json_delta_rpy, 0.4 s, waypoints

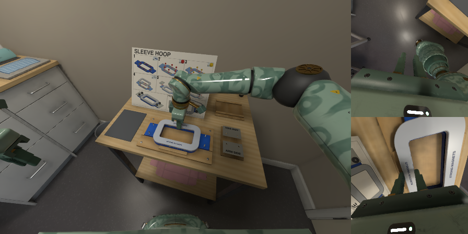R 503 -24 43, -1 0 -100, -96 27 1, 27. L 288 398 157, 0 0 -100, 0 -100 0, 20. Base. Head -1 48. Camera 164 -1 474, 66 -1 -75, -1 -100 0

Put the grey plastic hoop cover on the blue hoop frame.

{"right": {"position": {"x": 0.8, "y": 0.1, "z": -5.7}, "rotation": {"roll": 0.0, "pitch": -0.4, "yaw": -0.4}, "grip": 0.35}, "left": {"position": {"x": 0.2, "y": -0.4, "z": -0.5}, "rotation": {"roll": -0.3, "pitch": 0.0, "yaw": 0.2}}}
